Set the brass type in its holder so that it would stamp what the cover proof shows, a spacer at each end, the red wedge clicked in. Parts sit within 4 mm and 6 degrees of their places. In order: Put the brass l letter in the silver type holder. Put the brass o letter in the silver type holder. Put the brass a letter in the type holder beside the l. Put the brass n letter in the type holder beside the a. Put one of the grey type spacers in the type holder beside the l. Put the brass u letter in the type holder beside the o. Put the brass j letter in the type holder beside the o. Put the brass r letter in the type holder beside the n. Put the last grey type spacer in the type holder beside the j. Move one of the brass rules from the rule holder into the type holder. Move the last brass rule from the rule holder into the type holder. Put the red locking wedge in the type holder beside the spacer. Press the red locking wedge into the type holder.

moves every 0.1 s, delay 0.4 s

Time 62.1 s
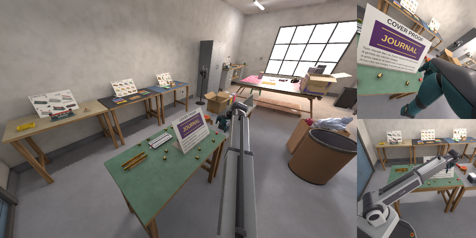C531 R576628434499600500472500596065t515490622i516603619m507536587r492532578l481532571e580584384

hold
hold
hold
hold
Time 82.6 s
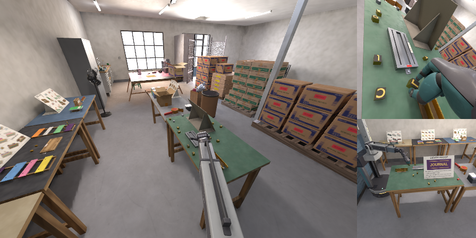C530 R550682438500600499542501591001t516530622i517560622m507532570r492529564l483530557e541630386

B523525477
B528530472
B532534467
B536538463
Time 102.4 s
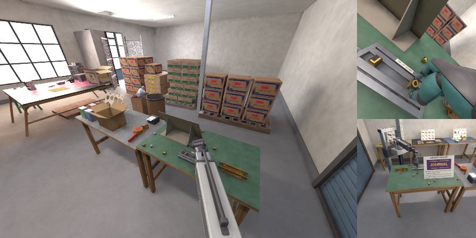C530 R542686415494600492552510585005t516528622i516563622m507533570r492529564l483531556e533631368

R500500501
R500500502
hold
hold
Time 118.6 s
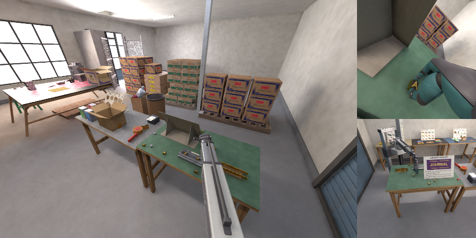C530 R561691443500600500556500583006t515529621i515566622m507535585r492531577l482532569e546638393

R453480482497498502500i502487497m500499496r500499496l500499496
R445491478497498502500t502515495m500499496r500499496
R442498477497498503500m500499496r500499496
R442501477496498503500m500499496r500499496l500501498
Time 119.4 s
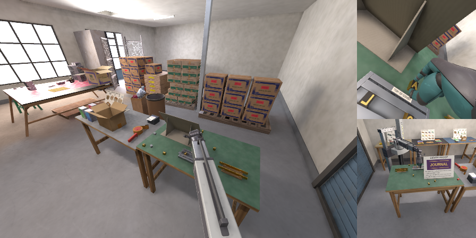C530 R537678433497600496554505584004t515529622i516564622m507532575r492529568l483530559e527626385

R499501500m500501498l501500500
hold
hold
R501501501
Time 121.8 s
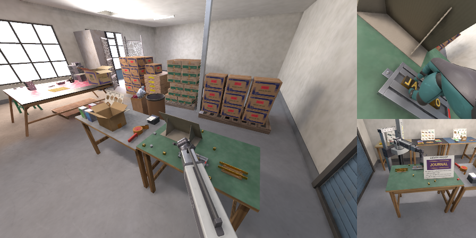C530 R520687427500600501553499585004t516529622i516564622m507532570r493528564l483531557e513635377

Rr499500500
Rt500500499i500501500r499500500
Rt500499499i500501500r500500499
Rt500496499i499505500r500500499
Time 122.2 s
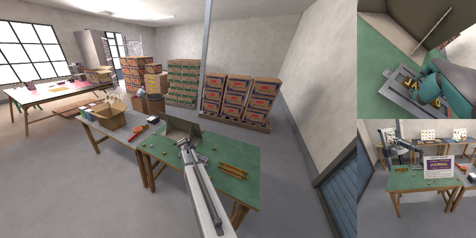C530 R520687427500600501553499585006t516527622i515565623m507532570r493528564l483531557e513635377

Rt500495500i500506500m500501508r500500503l500499504
Rt500497501i500505500m500501506r499502507l499500508
Rt500500501i500502500m500502511r499502509l499500506
R501495501m500502506r499501506l500502509
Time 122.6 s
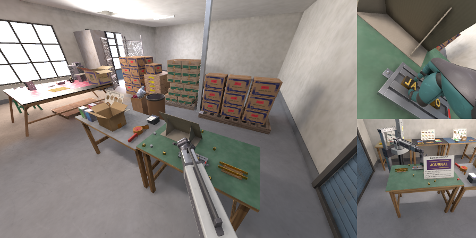C530 R520687427500600501553499585008t516526621i515566623m507532570r492528565l483531557e513635377

R503485501m499503505r500500505
R513480504t500498500i500503500m499501503r500501503l500502506
R531483510500502500500m500501503r500501502l500501502
R546489515500503500500r500501501l500501502
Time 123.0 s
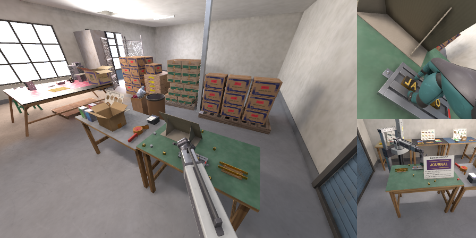C530 R520687427500600501553499585015t516523622i515571623m507534579r492530573l482530563e513635377

R552496517499503500500m500501502
R554499518500504500500m500501502
R555500519500504499500m500500502l500500501
R554500518500503499500
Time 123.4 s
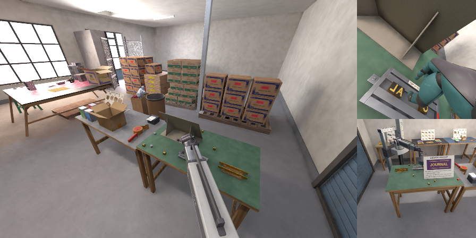C530 R530680430500600501554500584018t515522622i515574623m506536584r492531577l482532569e519629379

R554500517500503499500
R553501517500504500500
R552503517500504500500
R543507514500503499500
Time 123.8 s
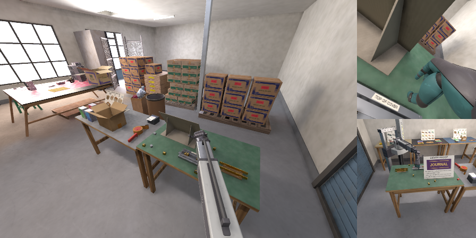C530 R554679437499600500558500581019t515521622i515574623m507536586r492531578l482532570e537628387

R526514509
R511515504501501499500
R503508501
R500502500
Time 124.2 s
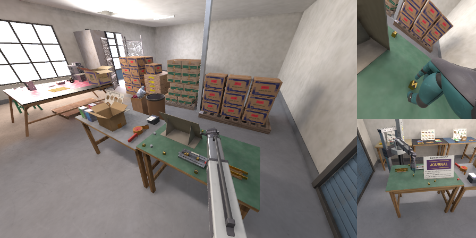C530 R577680444499600499563501578019t515521622i515574623m507536586r492531578l482532570e556628395

R499500501500500500500
hold
R500503500
R500509500
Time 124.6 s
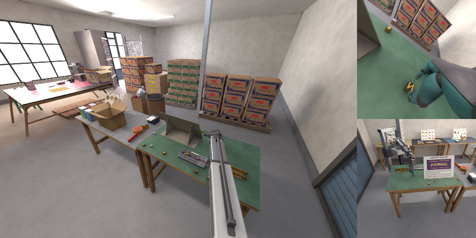C530 R582684445500600500563500577019t515521622i515574623m507536586r492531578l482532570e562633397

R500513500
R499514500
R500511500
R500505501
hold
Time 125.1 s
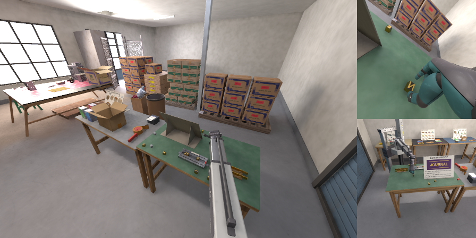C530 R582686446500600500563500577019t515521622i515574623m507536586r492531578l482532570e562634397

hold
hold
Rt500503500i500497500
Rt500505500i500495500
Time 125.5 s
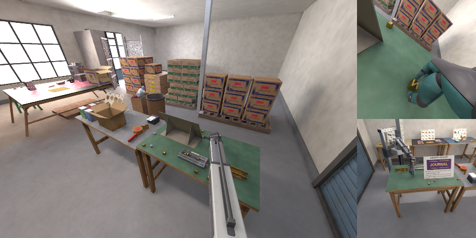C530 R582691445500600500563500577019t515521622i515574623m507536586r492531578l482532570e562638397

Ri500495500
Rt500505500i500495500
Rt499504500i500494500
Rt499504500i500494499
Rt500504500i500499500
Rt500503499i500497500
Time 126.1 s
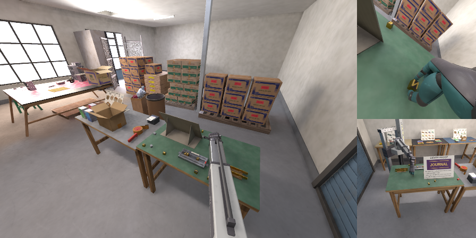C530 R581691446500600500563500577013t516525622i515570623m507536586r492531578l482532570e562638397

Rt501508497i501491498m500499498r500499497l501500498
Rt501513495i502484496m500498496r500499496l501499496
R500495500t501514495i502484496m500498496r500499496l502499496
R499484500m500498496r500499496l502499496
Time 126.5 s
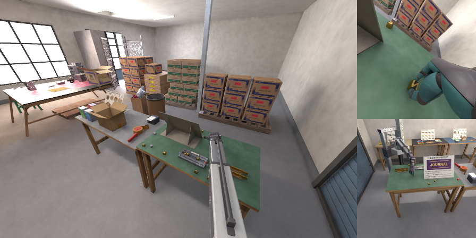C530 R581691446500600500563500577008t515528622i515566623m507536586r492531578l482532570e562638397

R492475497500499500500t502515495i502486497m500498496r500499496l502500496
R479470492499498501500m500499496r500499496l501499496
R465474487498498501500m500499496r500499496l501499496
R454486483498497501500m500499496r500499496l500500496
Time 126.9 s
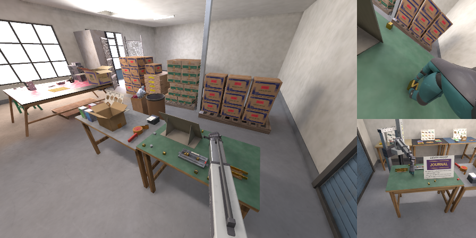C530 R581689445500600500563500577005t515529622i515564622m507534583r492530574l483531566e561637397

R449496481498496502500t501514496m500499496r500499496
R448501480497496502500m500499496r500499496
R447501480497496502500m500499496r500500496l500501498
R447500480498496502500
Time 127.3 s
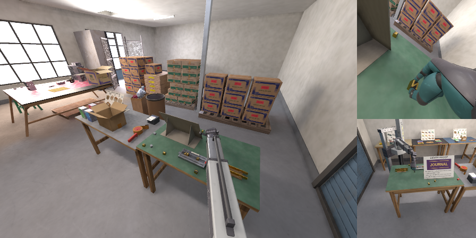C530 R570678441499600499561502579004t515530621i515565623m507533578r492529570l484530561e555627394

R448501480498497502500m500500497r500500497
R450502481497497502500
R457505484497497502500
R471510490498498502500t502514495m500501498r500501498
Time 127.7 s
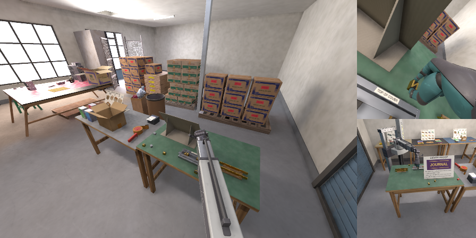C530 R547677432497600496556505582004t515530622i515565623m507532573r492528566l483531557e538626386

R485511495499498501500
R494506499
hold
hold
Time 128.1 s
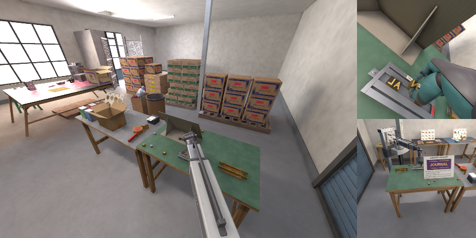C530 R527679425495600492553509584004t515530622i515565623m507532571r492528565l483531557e522626379

R501500500
hold
hold
hold
R501500501
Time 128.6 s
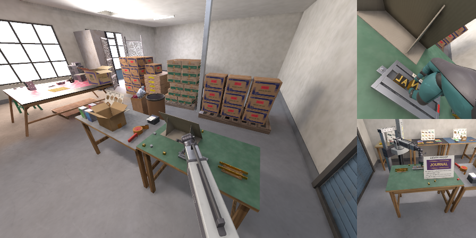C530 R524681424495600492552510585004t516530622i515565623m507533570r492529564l483531556e519628378

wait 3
R501502501
R501504501500499500500
R501505501
R501506501
R501506501
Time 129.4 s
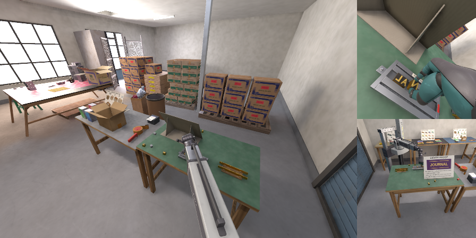C530 R525681424495600492552510585004t516530622i515565623m507533570r492529564l483531556e519628378

R500506501
R500505501
R500503502
R500502502501500500500
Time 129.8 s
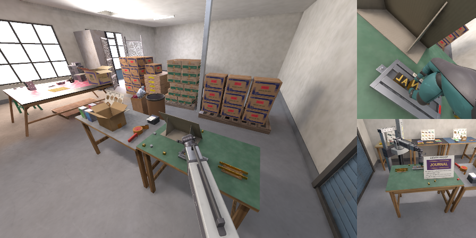C530 R525683424495600492551510586004t516530622i515565623m507533570r492529564l483531556e520630378

R499503501503500498500
R499503499505500497500
R498503499506500497500
R498504499505499497500
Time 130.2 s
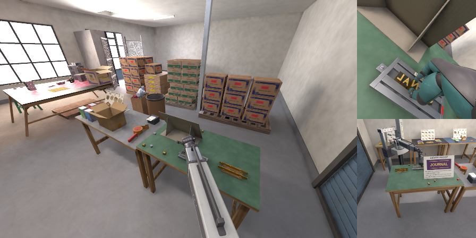C530 R525686424495600492551510586004t516530622i515565623m507533570r492529564l483531556e520631378

R499502499
R500500500501500500500
hold
hold
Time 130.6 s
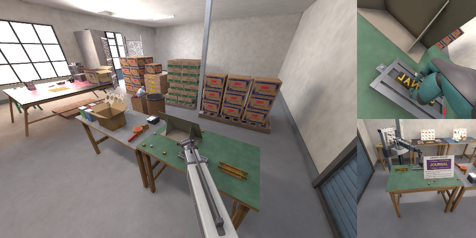C530 R525687424498600498551502586004t516530622i515565623m507533570r492529564l483531556e518634375

Rt500508497i501491498
Rt500501500i500498500r500500499
Rt500499500i500501500r500500501
Rr499500500
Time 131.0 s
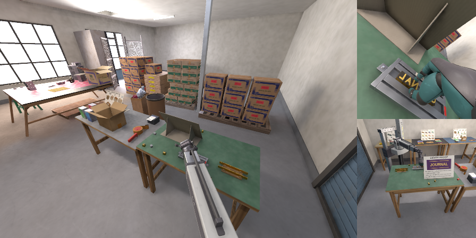C530 R524687424500600501551499586004t516530622i515565623m507533570r492529564l483531556e517635373

Rt500499500i500501500r500500499
Rr500500499
Rt500496500i500504500
Ri500504500
Rm500500503r500500502l500500502
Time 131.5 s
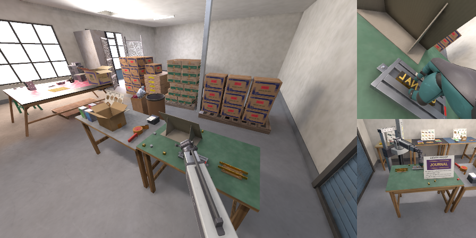C530 R524687424500600501551499586007t516528622i515566623m507533570r492529565l483531557e517635373

Rt500499500m500502506r499501505l500500508
Rm500502508r499501506l500500506
Rm499502511l499500506
Rr500501503
Rm500501504r500501503l500500506
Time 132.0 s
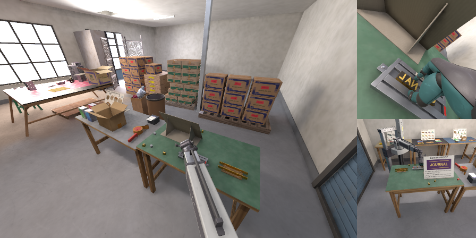C530 R524687424500600501551499586012t515524622i515570623m507533570r493529565l483531557e517635373

R500496501m500501503r500501503
R498486501500501500500m500501503r499501503l501501504
R490479504500506500500t500499500i500501500m500501504r499501503
R472480510500514500500t500497500i500504500l500501502
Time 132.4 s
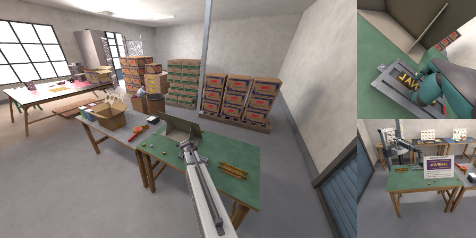C530 R524687424500600501551499586014t515524622i515571623m506535582r492530572l482531564e517635373

R456485516499522500500r500500502l500501502
R448492519499526500500
R445496520500527500500
R445498520500528500500
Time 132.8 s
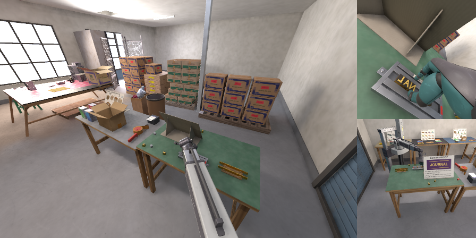C530 R523682425500600501554499584015t515524622i515571623m506536586r491531576l482532568e515631374

R446498520499528500500
R447498519499526501500
R453500517499523501500
R466504513499517501500
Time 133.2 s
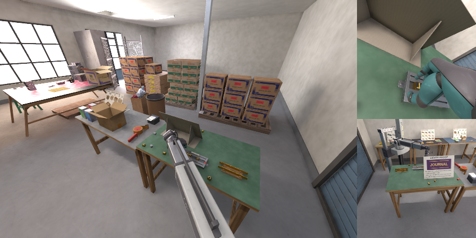C530 R502678432500600501581499559019t515521622i515575623m506536587r491532578l482532570e489627389

R480506508500511501500
R492503503500505500500
hold
hold
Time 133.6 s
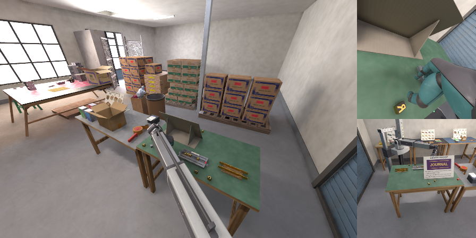C530 R479677440500600501597500523019t515521622i515575623m506536587r491532578l482532570e463626407

R501500501
hold
hold
R501500501
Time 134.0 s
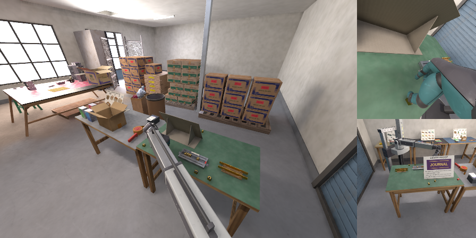C530 R473678442500600500599500513019t515521622i515575623m506536587r491532578l482532570e457627412

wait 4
B502504498
B504511494
B507517491
B510524488
B513530484
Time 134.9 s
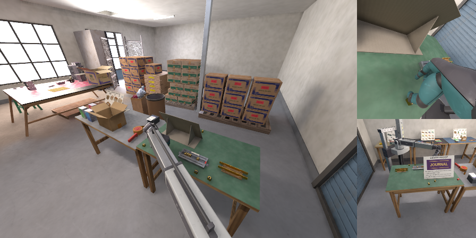C530 R473678443500600500599500513019t515521622i515575623m506536587r491532578l482532570e457627413

B516536480
B519542477
B521547475
B523552473
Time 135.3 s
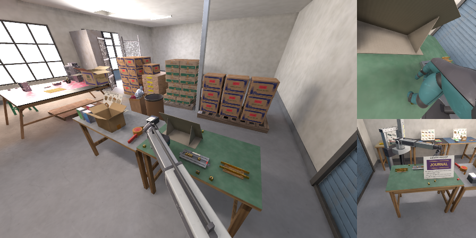C530 R472677446500600500599500515019t515521622i515575623m506536587r491532578l482532570e456626416

R500500501 B525556470
B526559468
B528561467
B529563466
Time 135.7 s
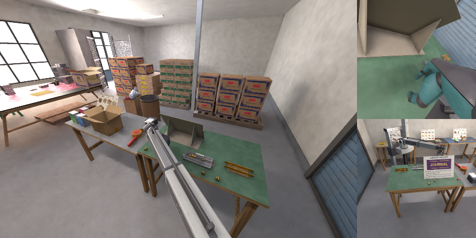C530 R474677439500600500599500513019t515521622i515575623m506536587r491532578l482532570e458627409

B529564465
B529565465
B529565466
B529563466
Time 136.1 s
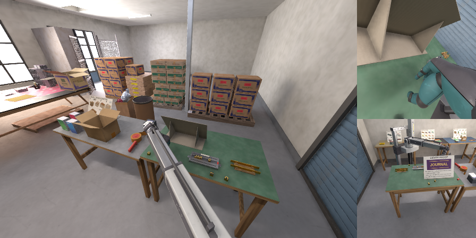C531 R468681441500600500599500512019t515521622i515575623m506536587r491532578l482532570e451630411

B528561467
B526558469
B524555470
B523552472
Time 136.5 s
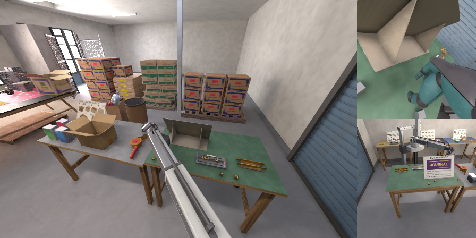C530 R469679443500600500599500513019t515521622i515575623m506536587r491532578l482532570e453628414

B521547475
B519541478
B516536481
B513530484
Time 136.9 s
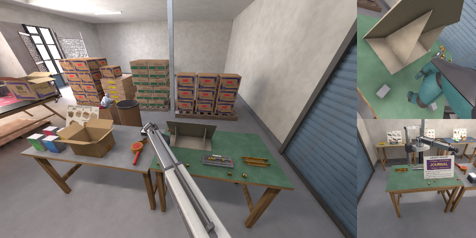C530 R470679446500600500599500512019t515521622i515575623m506536587r491532578l482532570e454628416

B510524487
B507517491
B504510495
hold
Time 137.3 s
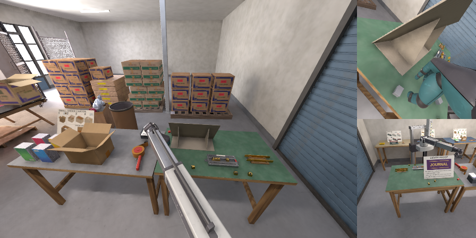C531 R472679438500600500599500513019t515521622i515575623m506536587r491532578l482532570e456628408

hold
hold
R499506500
R498513499
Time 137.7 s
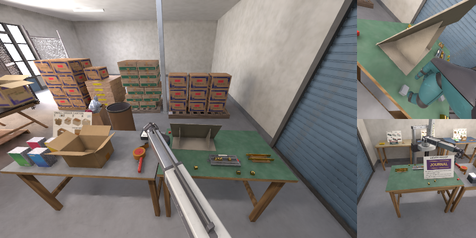C531 R475679444500600500599500512019t515521622i515575623m506536587r491532578l482532570e459628415

R498514499
R498512499
R499508500
hold
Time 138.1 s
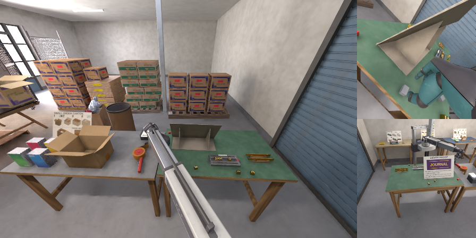C531 R474680444500600500599500512019t515521622i515575623m506536587r491532578l482532570e458629414

hold
hold
hold
hold
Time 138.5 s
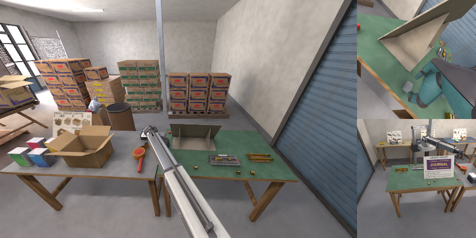C531 R473685444500600500599500512019t515521622i515575623m506536587r491532578l482532570e457633414

R502506502
R502512503
R502514503
R502513501
R501508500
hold
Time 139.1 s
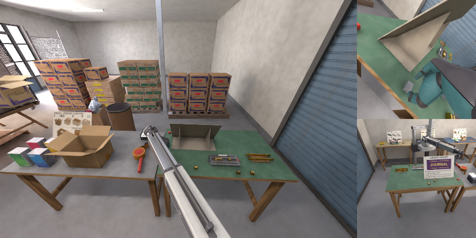C531 R474686444500600500599500512019t515521622i515575623m506536587r491532578l482532570e457634414

hold
hold
hold
R501500501
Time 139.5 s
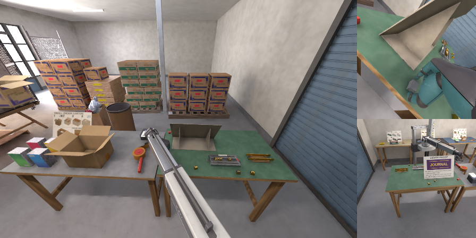C531 R474691444500600500599500512019t515521622i515575623m506536587r491532578l482532570e458639415

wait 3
Rt500501500i500498500
Rt499504500i500490499
Rt500505500i501489499
Rt500505500
Rt500504500i500498500
Rt500504500i499504500
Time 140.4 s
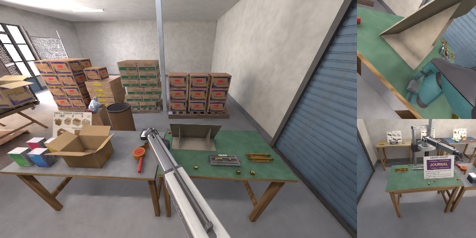C531 R474691445500600500599500512018t515521622i515574623m506536587r491532578l482532570e458639415

Rt500502499i499500500m500500499r500500499
Rt501508498i501493499m500499497r500499496l501500498
Rt501512496i502486497m500498496l502499496
Rt501513496m500498496r500499496
